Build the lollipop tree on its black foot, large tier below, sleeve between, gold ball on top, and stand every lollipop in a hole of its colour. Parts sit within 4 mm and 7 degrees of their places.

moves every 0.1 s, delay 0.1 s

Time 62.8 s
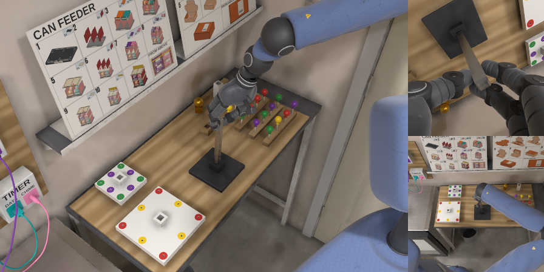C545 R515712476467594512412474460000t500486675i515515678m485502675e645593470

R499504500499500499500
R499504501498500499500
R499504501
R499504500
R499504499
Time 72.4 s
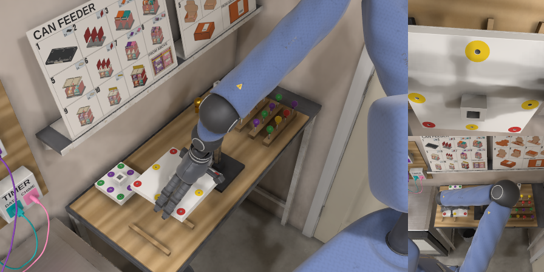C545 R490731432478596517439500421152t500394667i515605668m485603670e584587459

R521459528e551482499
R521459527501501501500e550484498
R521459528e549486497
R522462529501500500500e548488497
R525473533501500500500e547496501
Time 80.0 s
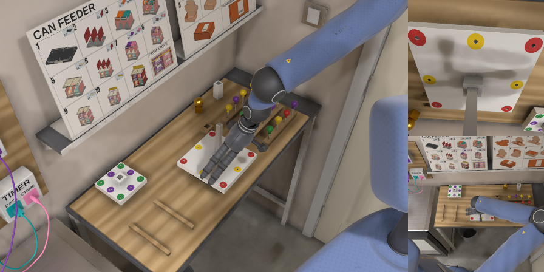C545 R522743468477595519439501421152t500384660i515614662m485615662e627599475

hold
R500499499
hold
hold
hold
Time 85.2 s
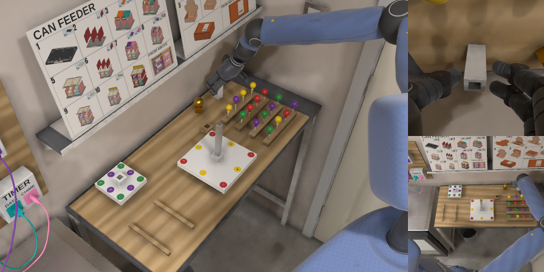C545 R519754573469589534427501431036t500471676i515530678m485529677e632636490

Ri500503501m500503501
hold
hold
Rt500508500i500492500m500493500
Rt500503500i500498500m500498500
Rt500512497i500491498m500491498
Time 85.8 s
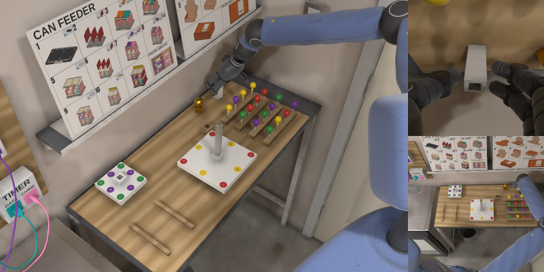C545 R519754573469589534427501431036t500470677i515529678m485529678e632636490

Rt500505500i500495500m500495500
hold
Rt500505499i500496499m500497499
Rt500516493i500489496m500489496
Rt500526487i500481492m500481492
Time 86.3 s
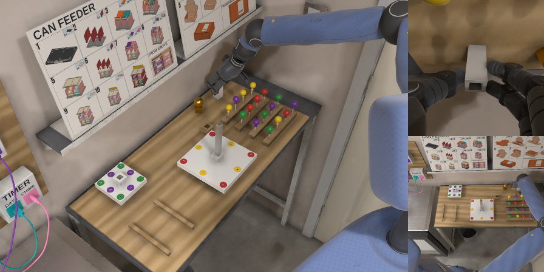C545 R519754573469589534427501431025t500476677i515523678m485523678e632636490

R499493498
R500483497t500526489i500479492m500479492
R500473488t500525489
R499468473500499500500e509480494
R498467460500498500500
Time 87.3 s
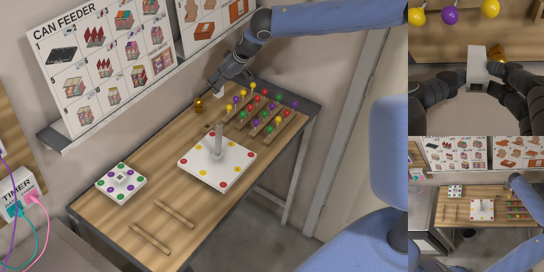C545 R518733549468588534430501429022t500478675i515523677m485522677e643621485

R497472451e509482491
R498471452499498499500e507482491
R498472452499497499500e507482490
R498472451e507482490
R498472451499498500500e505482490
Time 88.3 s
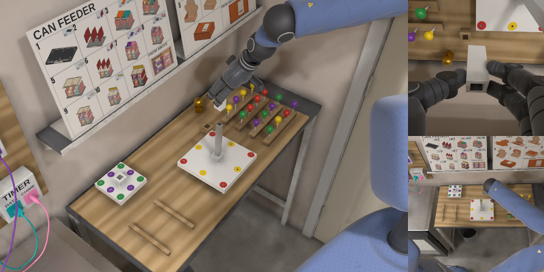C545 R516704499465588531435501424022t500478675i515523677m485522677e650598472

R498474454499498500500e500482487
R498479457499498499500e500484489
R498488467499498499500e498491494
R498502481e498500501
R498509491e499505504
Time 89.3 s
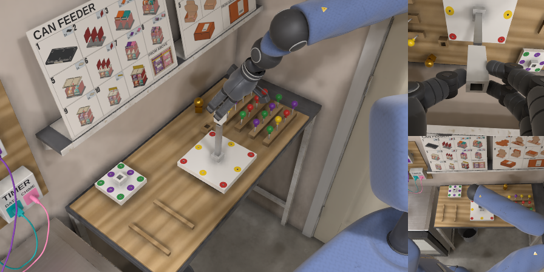C545 R515695475464589529438501421022t500478675i515523677m485522677e648588466

hold
R500501499499499501500
R500503499498498502500
R500504499497498502500
R499504499498498501500
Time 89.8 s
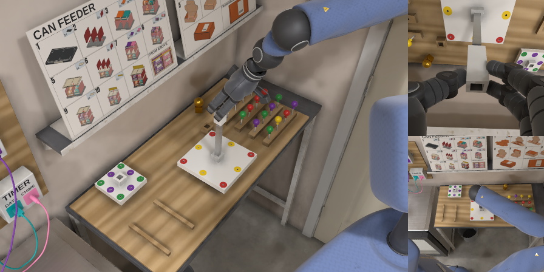C545 R516696475462589526440498420022t500478675i515523677m485522677e650590467

R499504499499498500500
R499504498i500478491
R499504498
R500503498
R500502499
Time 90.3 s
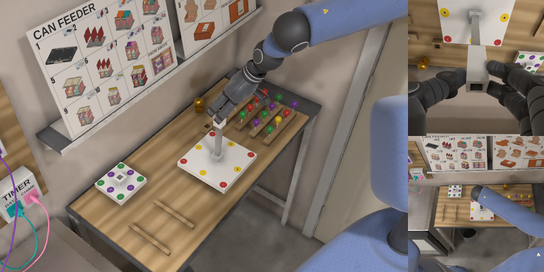C545 R515699475462589524441497419022t500478675i515522677m485522677e651593469

hold
hold
R499498498
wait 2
R499508498
R499517498e498509507
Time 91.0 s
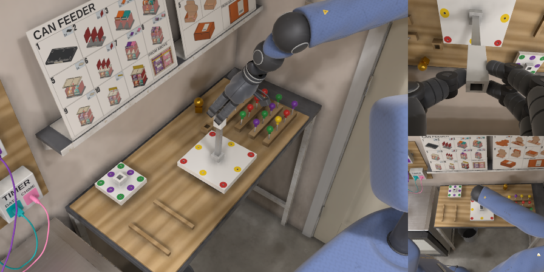C545 R515700475461589524441497419022t500478675i515522677m485522677e651594469

R499525499e497513509
R499528499e496516511
R500531498e495519512
R500530498e495519512
R500530497e495520512
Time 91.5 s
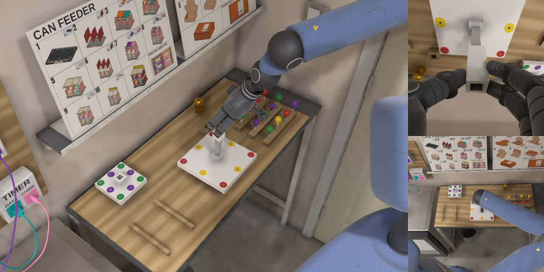C545 R515715475462589524441497419022t500478675i515522677m485522677e647600474

R499530498e495520512
R499529498e495520512
R500525499e497518510
R500517498e498513507
R499509498
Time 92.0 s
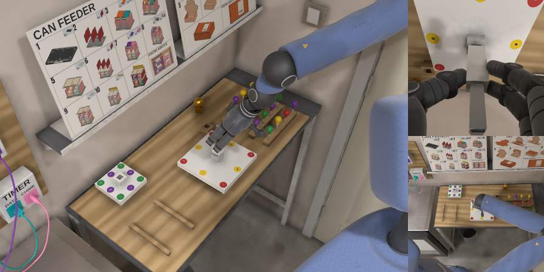C545 R515730475462589524441497419022t500478675i515522677m485522677e643609479

R499503498
hold
hold
Rt500519493i500483494m500484495
Rt500506498i500494498m500494498
Rt500499500i500501500m500501500
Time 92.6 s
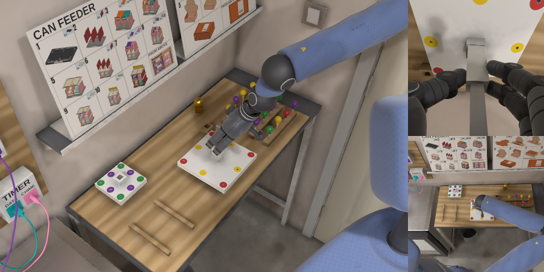C545 R515732475461589524441497419022t500478675i515523677m485522677e642610480

Rt500498500i500502500m500502500
Rt500498500i500503500m500503500
Rt500497500i500504500m500504500
Rt500486500i500512500m500512500
Rt500479500i500519500m500520500
Rt500474501i500525500m500525500
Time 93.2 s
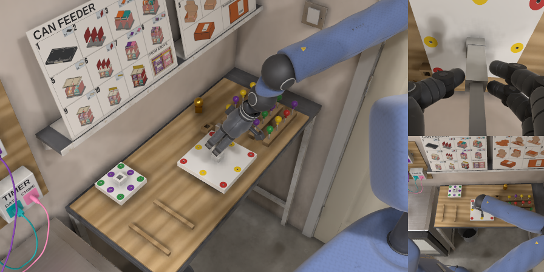C545 R515732475462589524442497419036t500471676i515529678m485529678e642610480

Rt500473501i500527500m500527500
Rt500473500i500528500m500527500
Rt500473500i500526500m500526500
Rt500480500i500521500m500521500
Rt500488500
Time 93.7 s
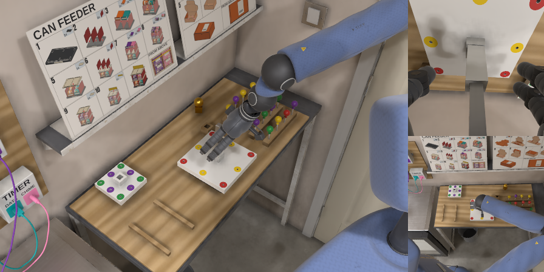C545 R515732475462589524442497419119t500429677i515570679m485570678e642610480

Rt500494499
Rm500502500
Rt500499500
hold
R500497498
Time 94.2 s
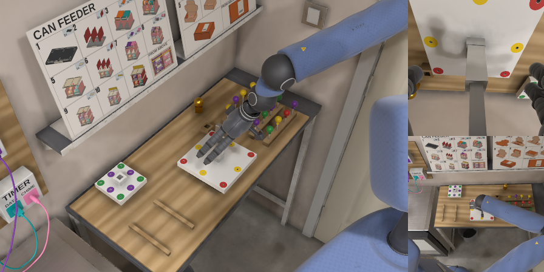C545 R515732475462589524442497419144t500416676i515582678m485583678e642610480

R500489498
R499477499
R499462499e513481489
R499452499e515475485
R499454498e513478486
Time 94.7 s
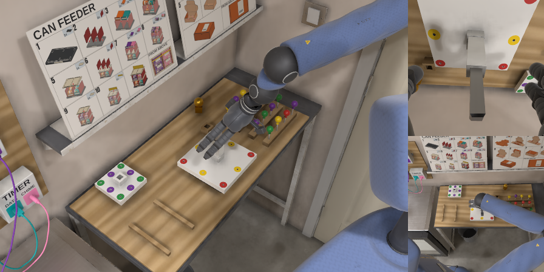C545 R515723475461589524442497419144t500416677i515582678m485583678e645605477

R496464498e507484490
R486485496e490492497
R475503494499501499500e472499503
R463517491499501498500e455505507
R456523489499500497500e444508508
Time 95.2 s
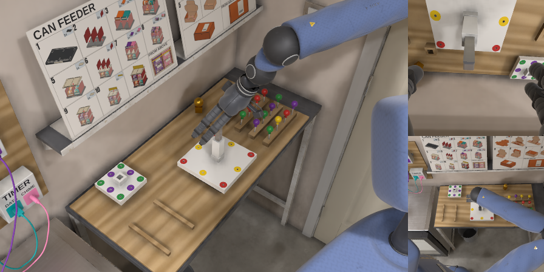C545 R510710474462589524441496419144t500416677i515582678m485583678e642597473

R453525487500500497500e441510507
R454524487500501498500e442512504
R454525487499501498500e443515502
R454525488e444517501
R453525488500500498500e444518499
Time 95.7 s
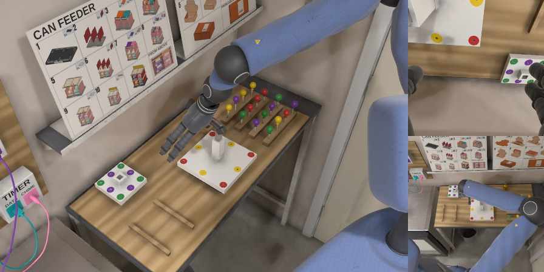C545 R486724469467592522440498420144t500416677i515582678m485583678e609601475

R453525488500500498500e445519496
R453525487499500498500e446521494
R453524487499501498500e448522492
R454524488500501498500e448523490
R454525488500500498500e449525488
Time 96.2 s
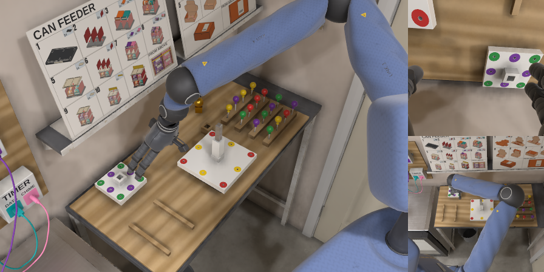C545 R461737463472594521439499421144t500416677i515582678m485583678e579611472

R454524488500500499500e452524486
R457523489500500499500e455524485
R466517492500500499500e465520487
R478511494e477514491
R490504497e490509497
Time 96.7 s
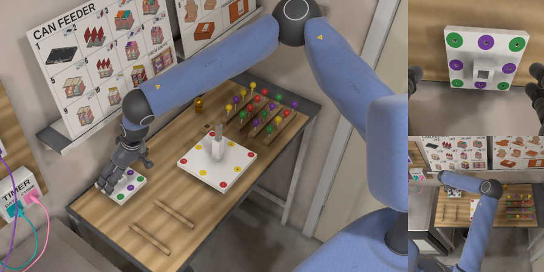C545 R438750458476595520439501421144t500416677i515582678m485583678e554622464

hold
R501499499
R501499499500500500500
R500499499
hold
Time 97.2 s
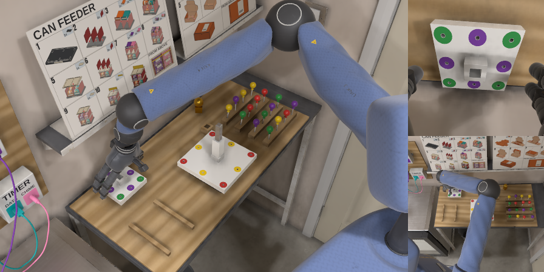C545 R436752457476595520439501421144t500416677i515582678m485583678e552624463

R500500499t500505500i500497500m500496500
R500508499i500496500
R500517498t500504500i500496500m500496500
R500520498t500500501i500499500m500499500
R500518499t500510503i500492502m500492502
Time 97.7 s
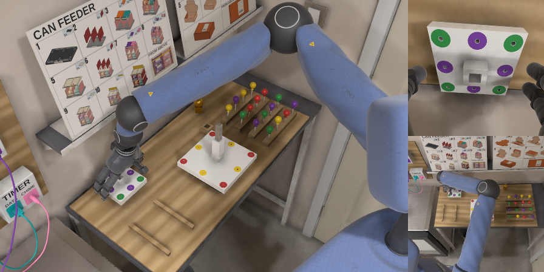C545 R435756457476595520439501421135t500421677i515578679m485578678e551626464

R500511499t500501500i500499500m500498500
Rt500512501i500490501m500490501
Rt500496498i500502499m500502499
Rt500506500i500496500m500495500
Rt500494498i500505499m500505499
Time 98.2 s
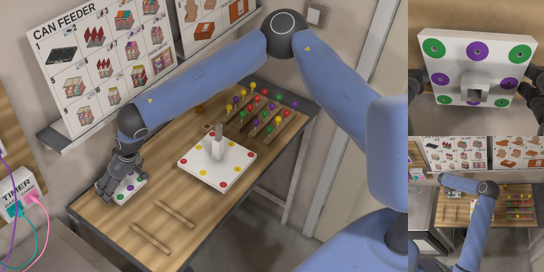C545 R435761457476595520439501421120t500428678i515571679m485571679e550630464

Ri500504499
Rm500505499
hold
R501499499t500499500
hold
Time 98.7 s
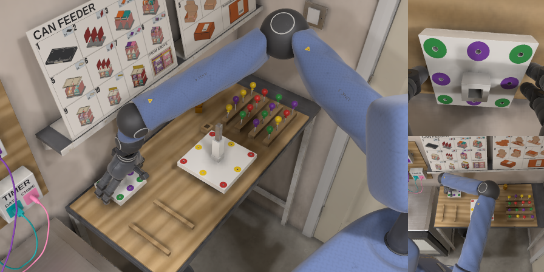C545 R435761457476595520439501421131t500423677i515576678m485576678e550630464

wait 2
Rt500509500i500492500m500492500
Rt500513500i500489500m500488500
Ri500489500m500488500
Rt500506500i500496500m500495500
Rt500505502i500493501m500493501
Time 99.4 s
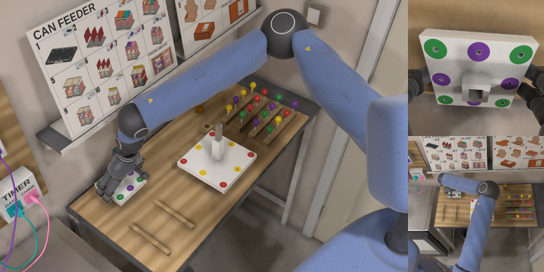C545 R436761457476595520439501421115t500431676i515568678m485568678e550630464

Rt500518502i500484501m500484501
Rt500529501i500476501m500476501
Rt500529500
R502494500t500533498i500473499m500473499e500496499
R506484501
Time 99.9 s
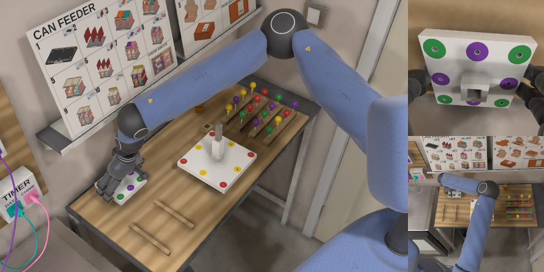C545 R436761457476595520439501421112t500431677i515566678m485566678e550630464

R515473503500500500500
R528464505
R536459507e538470510
R539458508
R538458508
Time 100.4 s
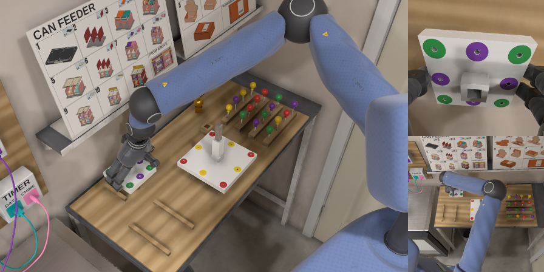C545 R446747460476595520439501421111t500431677i515565678m485565678e562618467

R538458508
R538458508e543473504
R538458508e544473502
R537458507e544475501
R537457508e545476500
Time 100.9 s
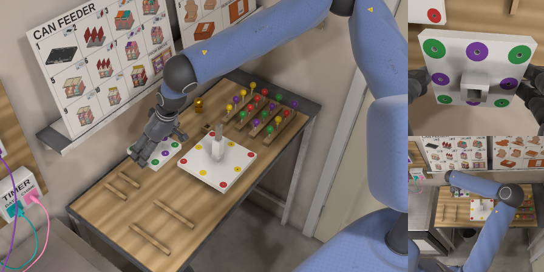C545 R467725464475595520439501421111t500431677i515565678m485565678e586603470

R538459508e546478499
R539460508e548480498
R543467509e550486499
R548478510e553492502
R551492511e554500505
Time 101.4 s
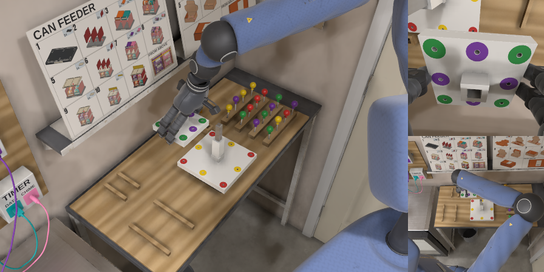C545 R488705469475595520439501421111t500431677i515565678m485565678e612591469

R551504511e552507507
R543510509e543510507
R531509506e532509505
R517504502e519506503
R506501499500500500500e508503501
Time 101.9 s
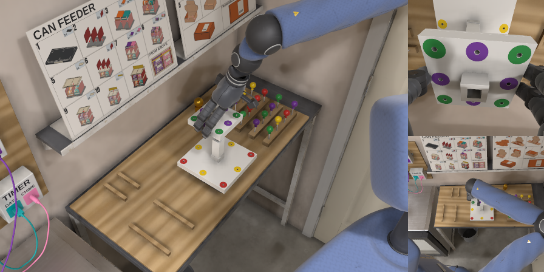C545 R513706474475595520439500421111t500431677i515565678m485565678e636593471

hold
hold
hold
R500500499500500499500
R499502499
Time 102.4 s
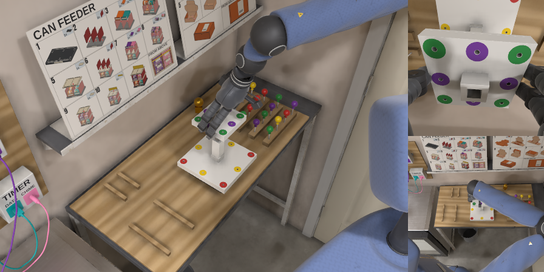C545 R514707474475595520439500421111t500431677i515565678m485565678e638593471

R499503498501501499500
R499504498
R499504498
R499504498
R500503498
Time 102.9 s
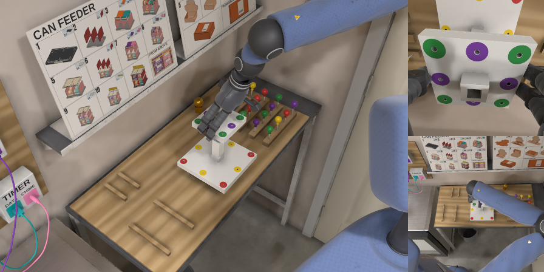C545 R514709475476595521438502421111t500431677i515565678m485565678e636593471

hold
hold
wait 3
R498498498
hold
hold
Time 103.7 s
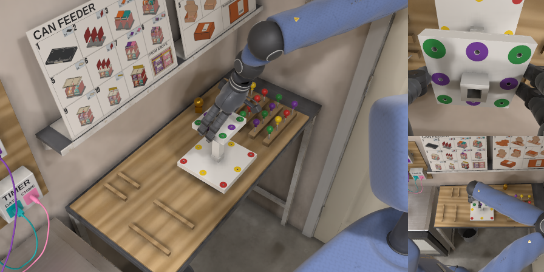C545 R514710474476595521438502421111t500431677i515565678m485565678e635594472

hold
R500509498
R500521498
R499529499e494517511
R499529499e494517510
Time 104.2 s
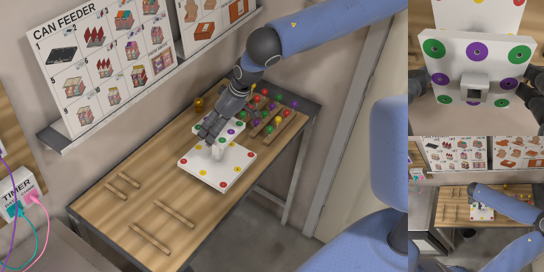C545 R514716474476595521438502421111t500431677i515565678m485565678e634597473

R499522498e496513508
R500513497
R500504498
R500500498
hold
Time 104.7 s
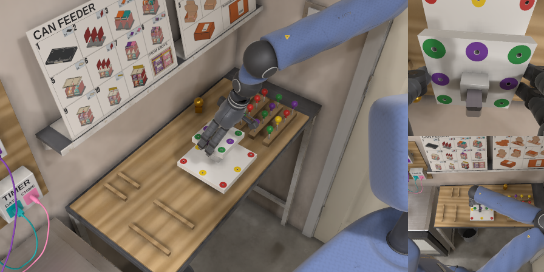C545 R514725474476595521438502421111t500431677i515565678m485565678e631602476

hold
Rt500516501i500487501m500487501
Rt500499500i500500501m500500501
Rt500499500i500502500m500502500
Rt500498500i500502500m500502500
Rt500497500i500503500m500503500
Rt500493500i500507500m500507500
Rt500491500i500510500m500510500
Rt500494500
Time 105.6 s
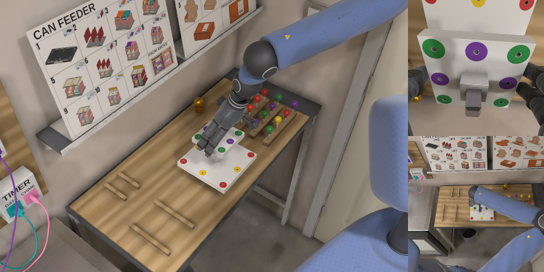C545 R514725474476595521438502421122t500425677i515570679m485570679e631602476

hold
Ri500502499
hold
Rt500501500
R499495499
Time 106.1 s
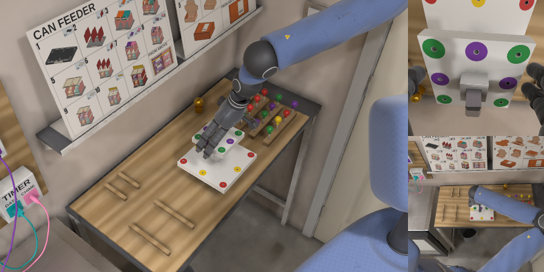C545 R514725474476595521438502421136t500419677i515578678m485578679e631602477

R499487499
R500477498
R500468498
R499468498e509486491
R499475499e506488492
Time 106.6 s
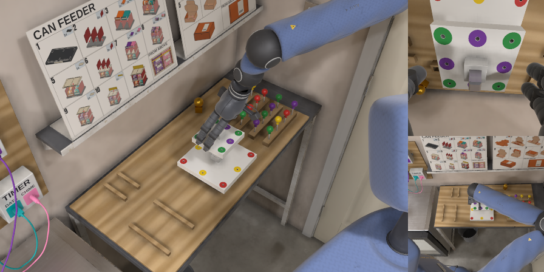C545 R514715474476595521438502421136t500420677i515579678m485578679e634598474

R499486499
R499493499
hold
hold
hold
R499489500t500508500i500491500m500493499
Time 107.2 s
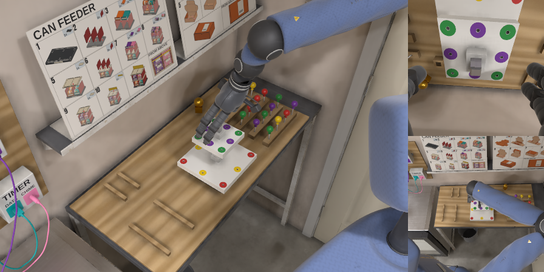C545 R514710474476595521438502421136t500420677i515579678m485578679e636594471

R498480503t500512500i500487500m500489499
R496481515501499501500i500487500m500489500
R494491528502498502500t500507500i500487500m500488500e509505503
R492505539502498503500t500504500i500487500m500487500e507514509
R491518544502498503500t500505500i500487500m500488500e505523514
